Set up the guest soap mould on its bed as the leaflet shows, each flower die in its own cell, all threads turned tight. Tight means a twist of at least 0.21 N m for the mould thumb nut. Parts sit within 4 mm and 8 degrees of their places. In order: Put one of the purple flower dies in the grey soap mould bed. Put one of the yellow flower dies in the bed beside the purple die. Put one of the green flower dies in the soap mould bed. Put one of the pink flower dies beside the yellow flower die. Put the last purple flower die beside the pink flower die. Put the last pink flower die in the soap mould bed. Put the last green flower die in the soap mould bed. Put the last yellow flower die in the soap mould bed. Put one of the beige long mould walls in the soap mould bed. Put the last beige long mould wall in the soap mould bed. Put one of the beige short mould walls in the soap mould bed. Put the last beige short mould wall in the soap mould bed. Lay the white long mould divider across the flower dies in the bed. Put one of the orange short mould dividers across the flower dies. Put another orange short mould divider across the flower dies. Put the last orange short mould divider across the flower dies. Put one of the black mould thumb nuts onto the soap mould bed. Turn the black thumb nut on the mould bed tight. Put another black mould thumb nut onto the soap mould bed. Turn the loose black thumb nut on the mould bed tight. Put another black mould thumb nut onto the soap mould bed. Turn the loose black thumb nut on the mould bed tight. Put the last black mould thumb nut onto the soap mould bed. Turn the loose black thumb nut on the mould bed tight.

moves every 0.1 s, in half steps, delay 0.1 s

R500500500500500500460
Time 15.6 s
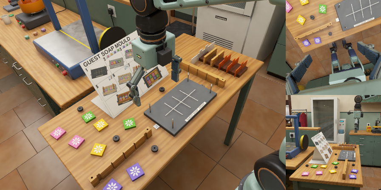C545 R498608361500600500579500562138e558520300

R494512496500500500460
R487530488500502500460
R477556476500504500460
R467582467500504500460
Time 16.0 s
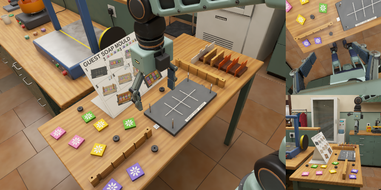C545 R496612359500600500579500561109e558520301

R461600461500506500472
R456608458500506500500
R455608457501506502500
R454610455501506502500
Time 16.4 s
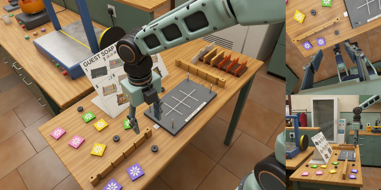C545 R488632352501600500582499558074e552522309

R456608454501506502500
R456612454501506502500
R458606460499506503500
R464598464499506503500
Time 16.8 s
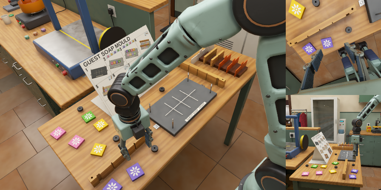C545 R477659341501600500585499553074e538528321

R474578473501504502500
R486556484
R494530496501502502500
R497512499
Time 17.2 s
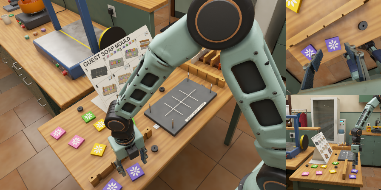C545 R471675336500600500586500551074e525536327

R500502500
hold
hold
hold
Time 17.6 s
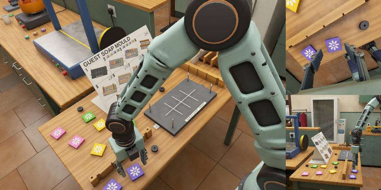C545 R471675336500600500586500551074e523536327

R501518502
R500534506
R499538504e479522520
R501532502e483520517
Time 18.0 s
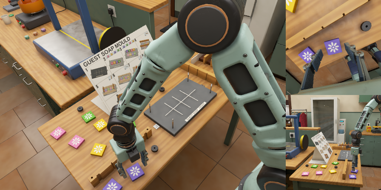C545 R471680337500600500586500551074e521538328

R501520502e487512507
R500510500500500500473
hold
R500502500
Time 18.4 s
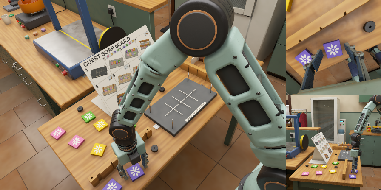C545 R471684337500600500586500551070e518541331

R500502500
hold
hold
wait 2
R501482502
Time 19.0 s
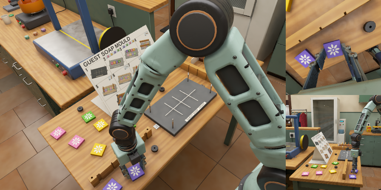C545 R471684337500600500586500551052e518541331

R505458509
R517436524500498500500
R530424542500496500500
R545430562500494500500
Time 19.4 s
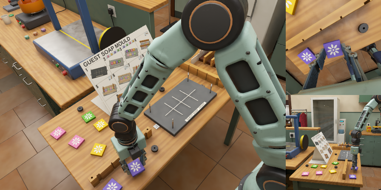C545 R473676340500600501586500551052e525537329

R558440579500492500500
R564456590499492498500
R567468595499494498500
R570478596500494500500
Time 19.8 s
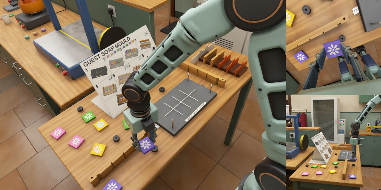C545 R485663355499600500583500556052e540530329

R569484594500492500500
R570488596502492499500
R570492596501494497500
R570498596501494497500
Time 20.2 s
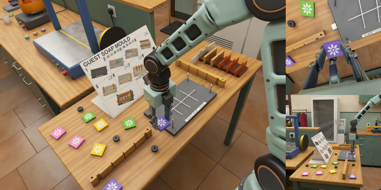C545 R500659374499600499580501560052e549530333

R573502597502492499500
R570506596502492499500e535522545
R571510594502494499500
R569522592500494500500
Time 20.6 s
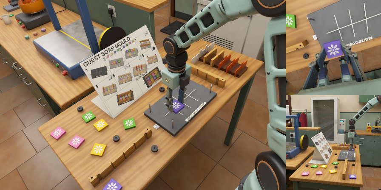C545 R518659397500600500576500565052e557534342

R566534591502492499500
R554550574502494499500
R540560554502494499500
R521554531
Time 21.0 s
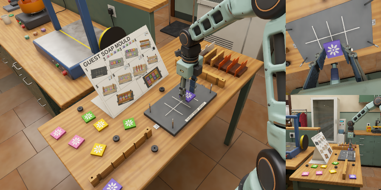C545 R531664414500600499573501568052e563543355

R507540513
R501522504
hold
hold
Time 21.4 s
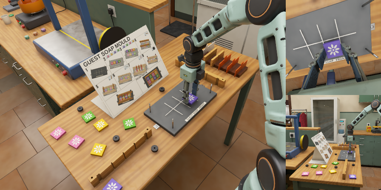C545 R536675420500600500572500570052e563549361

R497498499
hold
hold
R498510501
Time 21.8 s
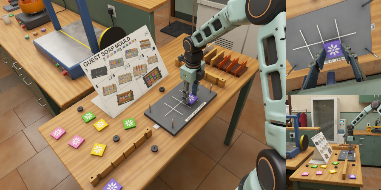C545 R536675420500600500572500570052e563548360

R498520501
R498520501
R499514498
R502506499
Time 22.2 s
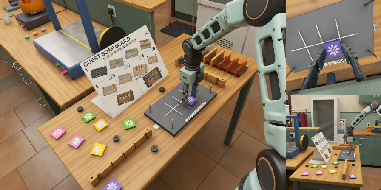C545 R535678420500600500572500570052e563550362

hold
R500500500
hold
R500500500500500500510
